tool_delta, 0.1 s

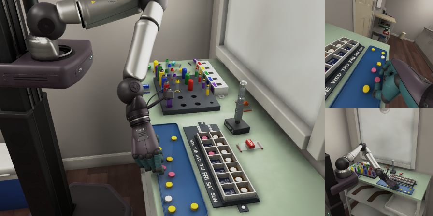R -4 560 605, 34 94 -3, 5 -5 -100, 13, tips 17 27 106, 17 67 108, 6 43 74, -10 40 66, -21 39 59. Base. Camera 571, 0 51 86, 100 1 0

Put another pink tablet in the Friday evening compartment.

R496500506499500501501t500500500i500500500m500500500r500500500l500500500
